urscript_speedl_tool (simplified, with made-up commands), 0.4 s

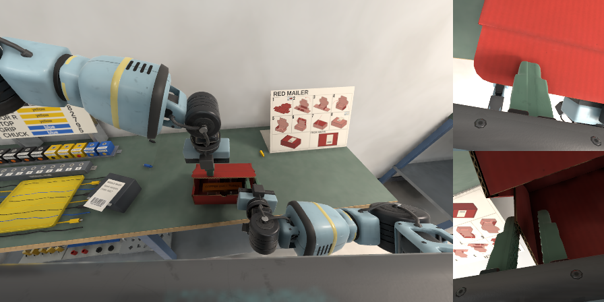R 91 481 329, 1 34 94, -99 -10 4, 22. L -49 383 297, -1 100 9, 100 0 2, 0. Base. Head -1 45. Camera 589, 0 71 71, 100 0 0

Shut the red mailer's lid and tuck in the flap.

right: speedl(in_tool([-0.062, -0.053, -0.109, -0.03, 0.96, -0.24]), a=5)
right: rq_move(204)
left: speedl(in_tool([0.000, 0.000, 0.000, 0.00, 0.00, 0.00]), a=5)
left: rq_move(255)
set_base([0.000, 0.000, 0.000])
set_head([0.00, 0.00])
